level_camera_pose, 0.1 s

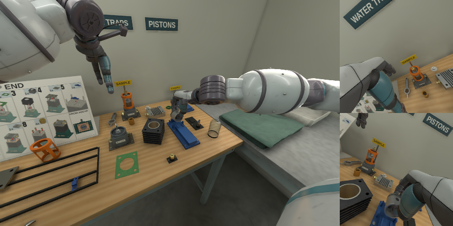R 36 329 507, -20 96 21, -37 -27 89, 28, tips 22 34 152, 29 82 154, 6 83 153. L -268 166 475, 0 100 0, 57 0 -82, 119, tips 22 14 152, 30 -130 154, 6 -130 154. Base. Camera 417, 0 55 84, 100 0 0
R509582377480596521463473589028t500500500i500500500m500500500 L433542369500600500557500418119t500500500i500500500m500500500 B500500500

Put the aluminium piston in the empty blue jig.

R509583377481593531465465587014t502519495i500486496m500492497
